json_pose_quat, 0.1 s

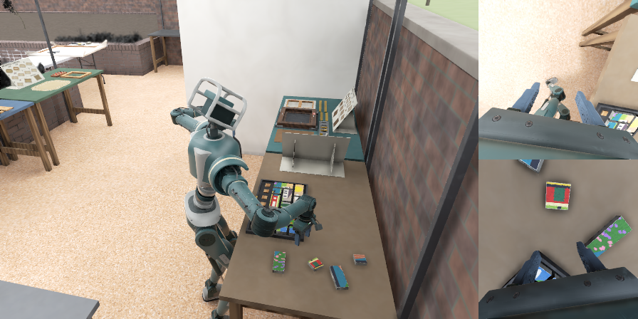R 348 -379 909, -1 1 -100, -87 -50 0, 70. L 200 478 1046, 1 0 -100, 88 -47 1, 70. Base. Camera -211 -1389 1983, 22 84 -50, 97 -26 -1
{"right": {"position": [0.348, -0.379, 0.909], "rotation": [0.002, -0.866, 0.500, 0.007], "gripper": 0.070}, "left": {"position": [0.200, 0.478, 1.046], "rotation": [0.002, 0.858, 0.513, 0.003], "gripper": 0.070}, "base": [0.000, 0.000, 0.000]}

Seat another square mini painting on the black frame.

{"right": {"position": [0.363, -0.434, 0.906], "rotation": [-0.002, -0.814, 0.581, 0.007]}}
